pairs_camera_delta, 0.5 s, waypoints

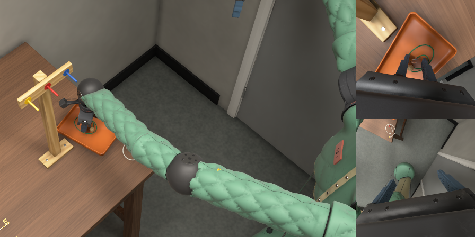R 167 -346 1627, -9 52 85, 7 -85 53, 110. L -334 21 2044, -22 54 81, 9 -82 56, 33. Camera 1807, 9 -52 -85

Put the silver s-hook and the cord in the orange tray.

R: position x=+0 y=+0 z=+0 rotation rx=+0.0 ry=+0.0 rz=+0.0 | L: position x=+3 y=-8 z=-11 grip=+1
